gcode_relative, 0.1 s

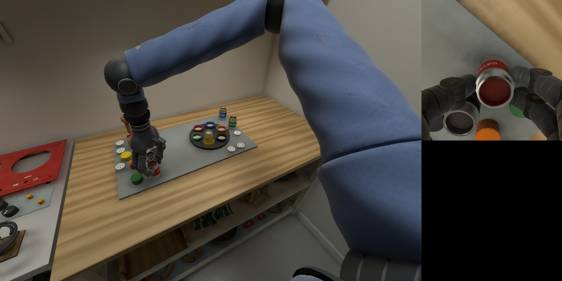R 631 58 937, -1 1 -100, -71 70 1, 34, tips 0 -27 175, 15 29 178, -15 29 178. Base. Camera 139 -28 1433, 73 -23 -64, -30 -95 0

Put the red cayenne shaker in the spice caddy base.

G91 G1 X-0.3 Y-20.5 Z4.3 A0.0 B0.0 C0.0 S18.8
M100 (thumb) 0.0 -2.5 1.0
M100 (index) 0.0 2.0 0.6
M100 (middle) 0.0 2.0 0.6
